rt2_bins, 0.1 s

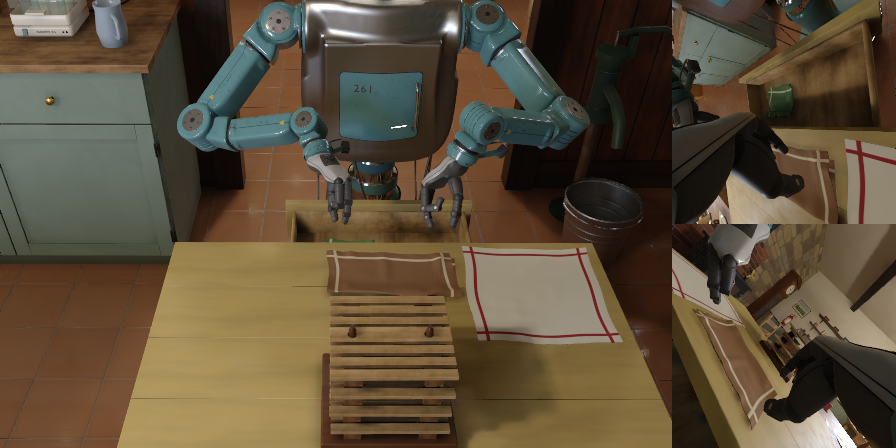R 512 -102 882, 52 7 -85, 77 38 51, 24, tips 15 20 124, 15 74 125, 6 44 75. L 529 111 883, 63 1 -78, 51 75 42, 24, tips 15 -20 124, 15 -73 125, 6 -44 75. Base. Camera 1661 -116 1779, -78 0 -62, 0 100 0

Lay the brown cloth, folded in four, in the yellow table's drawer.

0 128 129 129 122 129 132 191 128 128 128 128 128 128 128 128 128 129 127 129 124 132 132 192 128 128 128 128 128 128 128 128 128 128 128 128
